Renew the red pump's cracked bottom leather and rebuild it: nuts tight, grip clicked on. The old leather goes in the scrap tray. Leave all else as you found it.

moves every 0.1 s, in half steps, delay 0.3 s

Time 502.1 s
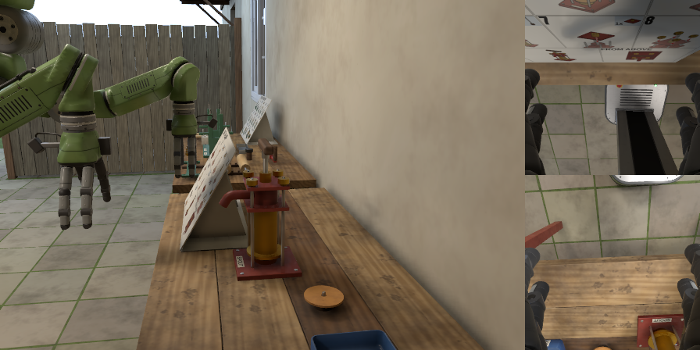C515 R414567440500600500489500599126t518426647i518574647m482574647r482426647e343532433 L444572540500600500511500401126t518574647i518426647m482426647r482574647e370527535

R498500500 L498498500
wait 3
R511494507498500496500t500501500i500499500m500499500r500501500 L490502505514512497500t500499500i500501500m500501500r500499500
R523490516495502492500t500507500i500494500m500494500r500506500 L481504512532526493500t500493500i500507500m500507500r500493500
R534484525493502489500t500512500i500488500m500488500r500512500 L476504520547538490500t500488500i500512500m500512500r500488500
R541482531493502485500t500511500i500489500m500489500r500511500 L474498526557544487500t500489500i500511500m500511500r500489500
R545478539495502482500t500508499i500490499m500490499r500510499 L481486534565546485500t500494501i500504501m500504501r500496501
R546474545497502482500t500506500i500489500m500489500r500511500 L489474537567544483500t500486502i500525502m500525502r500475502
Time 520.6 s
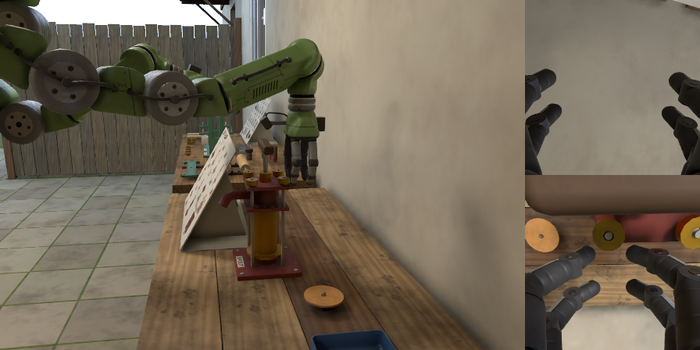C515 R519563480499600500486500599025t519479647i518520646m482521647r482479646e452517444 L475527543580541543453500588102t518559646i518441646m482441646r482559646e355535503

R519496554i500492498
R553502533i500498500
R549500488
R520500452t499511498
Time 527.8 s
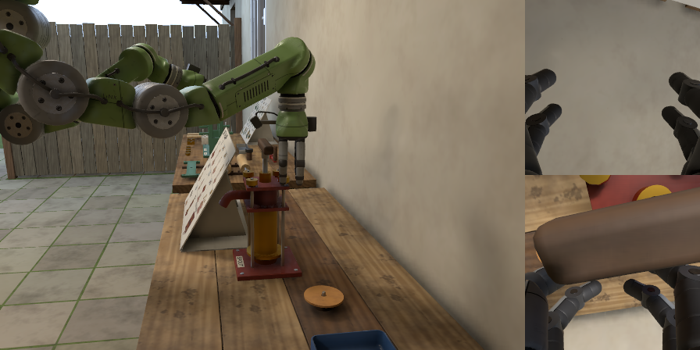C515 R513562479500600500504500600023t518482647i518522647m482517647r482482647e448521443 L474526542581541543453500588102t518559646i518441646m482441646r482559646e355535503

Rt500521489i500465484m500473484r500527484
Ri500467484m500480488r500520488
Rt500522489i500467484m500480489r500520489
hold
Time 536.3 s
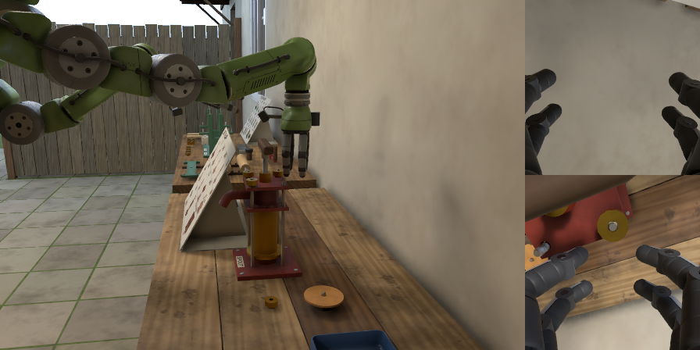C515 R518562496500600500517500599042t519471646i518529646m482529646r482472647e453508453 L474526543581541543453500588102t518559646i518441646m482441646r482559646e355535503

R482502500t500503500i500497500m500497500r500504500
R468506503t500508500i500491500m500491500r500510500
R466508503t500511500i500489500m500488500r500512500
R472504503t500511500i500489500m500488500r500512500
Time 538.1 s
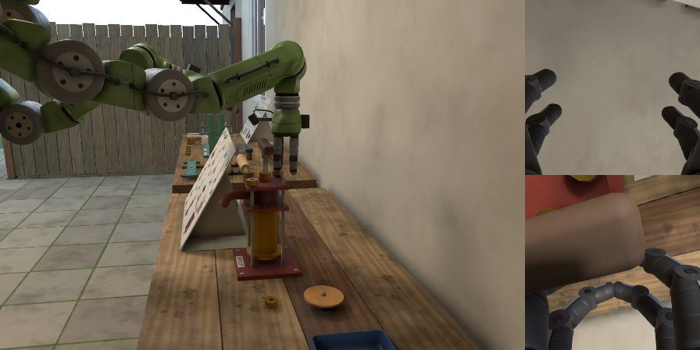C515 R512563497500600500509500600018t519483646i518517646m482505642r482496642e449515453 L474526542581541543453500588102t518559646i518441646m482441646r482559646e355535503

R494498503500464500500
R494498503500464500500
R494496503500464500500
R494496503500464500500
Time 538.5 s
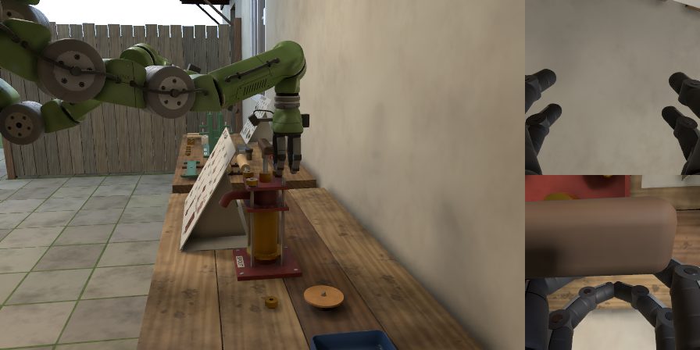C515 R512563498500600500485500599018t520483646i518517646m482505642r482496642e449514454 L474526543581541543453500588102t518559646i518441646m482441646r482559646e355535503

R494498503500464500500
R494498503500466500500
R494498501500478500500
hold
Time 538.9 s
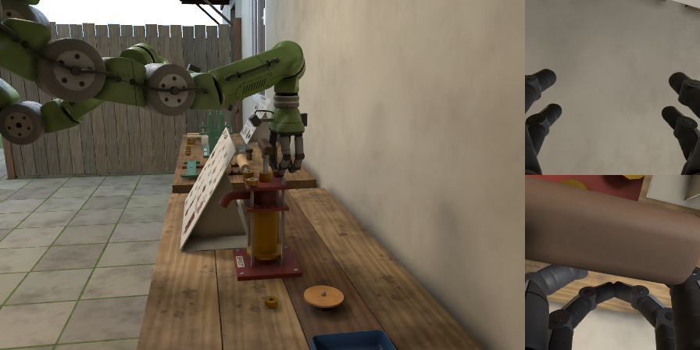C515 R511563499500600500461500592018t519483646i518517646m482505642r482496642e449513455 L474526543581541543453500588102t518559646i518441646m482441646r482559646e355535503

R496498498
hold
Rt500529485i501459475m500469479r500530479
R494498497500494500500t500511496i500484494m500488494r500512494
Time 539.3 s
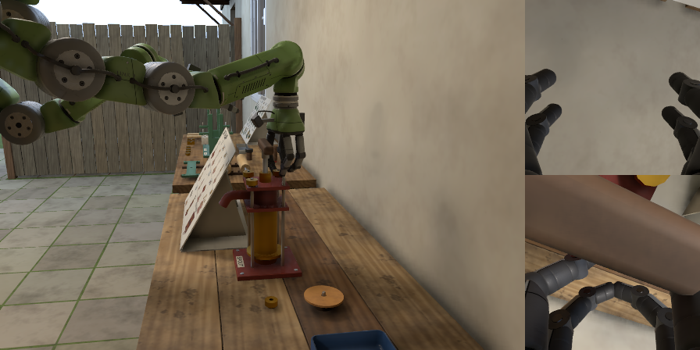C515 R511563500500600500447500585018t519483646i518517646m482505642r482496642e449512455 L474526542581541543453500588102t518559646i518441646m482441646r482559646e355535503

R494498499500488500500t500499500i500500501m500500501r500500501
R496498498500494500500t500499500i500501500m500501500r500499500
R496498496500508500500t500499499i500502499m500501499r500499499
R499498494500524500500t500499499i500502499m500501499r500499499e500492498 Le504502500
R501498492500534498500i500502500
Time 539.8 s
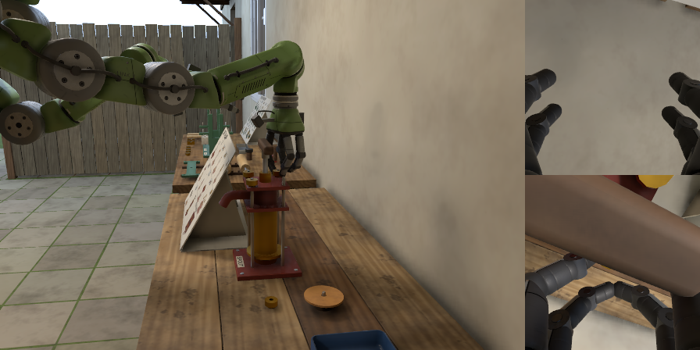C515 R511563500500600500443500582020t519481646i518518647m482507644r482495643e449512455 L474526543581541543453500588102t518559646i518441646m482441646r482559646e355535503

R501498492500538498500t500499500i500501500m500501500r500499500
R503500490500540500500m500502500r500498500
R518498480500542500500m500507501r500493501
R527496470500538500500t500501501m500507502r500492502
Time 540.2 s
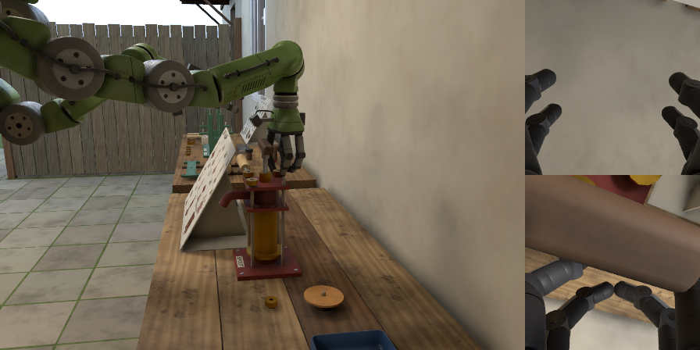C515 R511563500500600500455500589025t519479646i518520646m482509643r482493643e449511455 L474526543581541543453500588102t518559646i518441646m482441646r482559646e355536503

R497498466500524500500t500502500i500498500
R460498472i500495500
R453500510t500501500i500490498m500501500
R474500544i500485497r500499500
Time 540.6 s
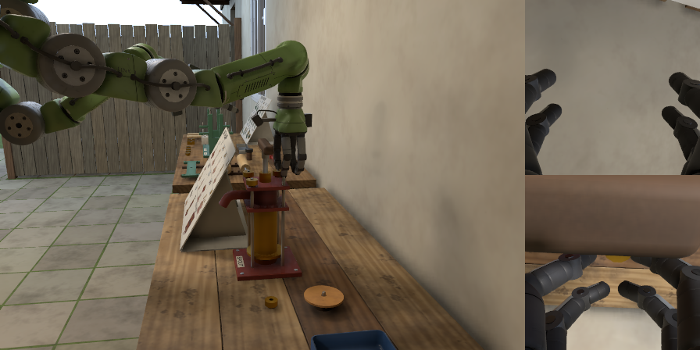C515 R514563497500600500482500598030t519479646i518524647m482514644r482488644e451510453 L474526543581541543453500588102t518559646i518441646m482441646r482559646e355536503

R506496549i500490498
R527500531t500499500i500499500m500502501r500497501
R542500520t499506499i500502501
R539500510t498512498
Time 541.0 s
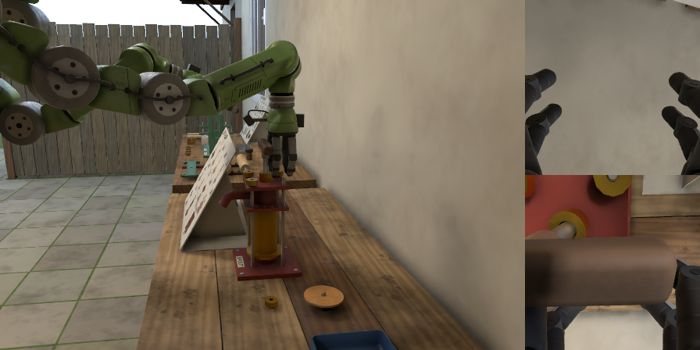C515 R509563499500600500487500599024t519480646i518520646m482516645r482485645e447515454 L474526542581541543453500588102t518559646i518441646m482441646r482559646e355536503

R524498484t499514497i500502500
R506498456t499511497
R483498446t500502499m500501500r500499500
R454494452t500497501m500502500r500498501
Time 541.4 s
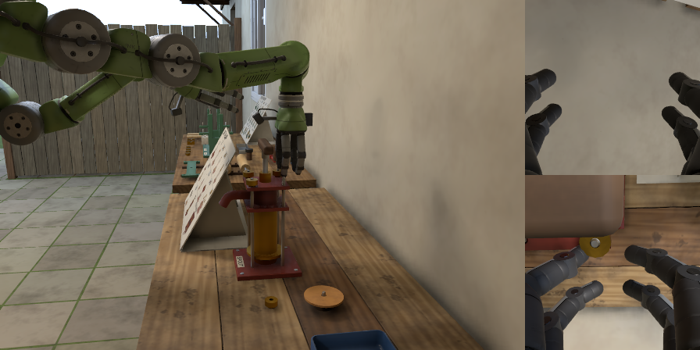C515 R515563502499600499486501599029t519474648i518519647m482518646r482482645e453498458 L474526542581541543453500588102t518559646i518441646m482441646r482559646e356536503

R444496481t501495501r500498501
R455504528m500502501
R487500551i500487497
R516498542i500494499r500499500
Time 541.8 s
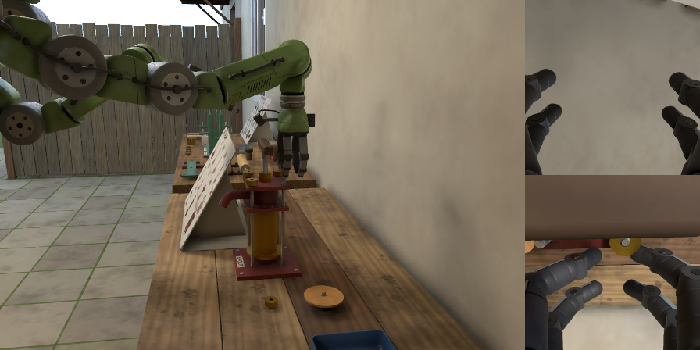C515 R514562495501600500486500599031t518483646i518530648m482519646r482482646e450514452 L474526543581541543453500588102t518559646i518441646m482441646r482559646e355536503

R534498523i500499500
R545498518t498508499
R534500499t498513498
R517498467t499514497
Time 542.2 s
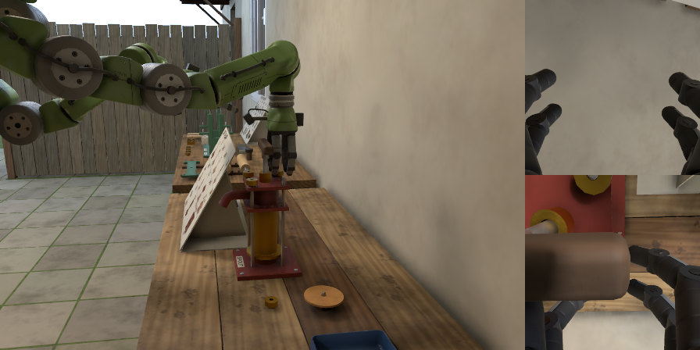C515 R509563501499600499487501599031t520472648i518519646m482521647r482480646e449511456 L473526542581540543453500588102t518559646i518441646m482441646r482559646e355536503

R497500444t500507498i500501500
R465496447t500499500
R441496466t500496501
R447500513i500495499
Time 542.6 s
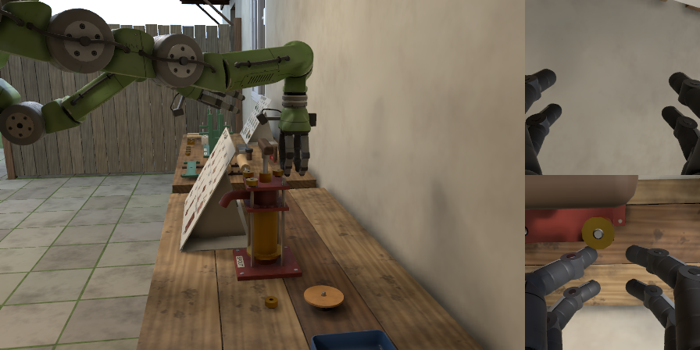C515 R517563500499600499486501599023t518481646i518520646m482521647r482480646e453502456 L474527543580541543453500588102t518559646i518441646m482441646r482559646e355536503

R477500548i500488498
R509498549i500493499
R531500529i500498500
R545500518t499507499
